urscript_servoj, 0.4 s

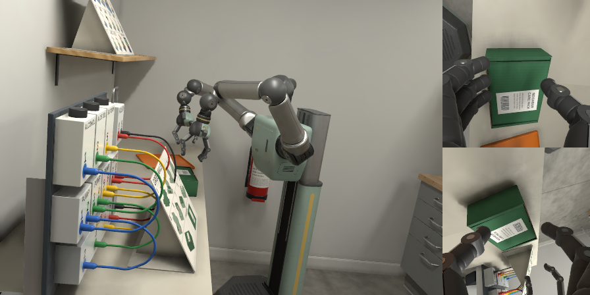R joints 134 60 -112 113 -71 45 -7, 462 -206 1036, -4 49 -87, -94 29 21, 60, tips 0 -40 145, 23 103 129, 0 38 147, -23 102 129. L joints 141 26 -114 111 -72 32 -13, 501 110 1045, 18 -1 -98, 98 -9 18, 60, tips 0 39 145, 23 -39 147, 0 -38 147, -23 -38 146. Torso joints 608. Base. Camera 912 1725 1451, -31 -93 -21, -95 29 13
servoj([2.3313, 1.0401, -1.9492, 1.9663, -1.2319, 0.7784, -0.1185]) # right
rq_move(133) # right
set_thumb([0.000, -0.040, 0.145]) # right
set_index([0.023, 0.103, 0.129]) # right
set_middle([0.000, 0.038, 0.147]) # right
set_ring([-0.023, 0.102, 0.129]) # right
servoj([2.4587, 0.4551, -1.9932, 1.9288, -1.2525, 0.5522, -0.2325]) # left
rq_move(134) # left
set_thumb([0.000, 0.039, 0.145]) # left
set_index([0.023, -0.039, 0.147]) # left
set_middle([0.000, -0.038, 0.147]) # left
set_ring([-0.023, -0.038, 0.146]) # left
set_torso([0.608])
set_base([0.000, 0.000, 0.0000])

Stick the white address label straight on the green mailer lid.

servoj([2.3319, 1.0411, -1.9477, 1.9697, -1.2322, 0.7781, -0.1156]) # right
set_index([0.023, 0.102, 0.130]) # right
set_ring([-0.023, 0.102, 0.130]) # right
servoj([2.4569, 0.4533, -1.9925, 1.9288, -1.2514, 0.5506, -0.2304]) # left
set_index([0.023, -0.038, 0.147]) # left
set_ring([-0.023, -0.038, 0.147]) # left
set_base([0.000, 0.000, -0.0002])
